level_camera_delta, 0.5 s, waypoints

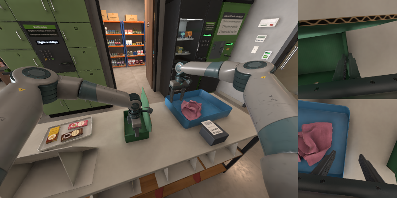R 216 449 646, 0 100 0, -96 0 -28, 75. L -77 551 407, -1 100 0, 24 0 -97, 8. Base. Camera 620, 0 56 83, 100 0 0

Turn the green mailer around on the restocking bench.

R500500500 L566501541500423500492 B500500500
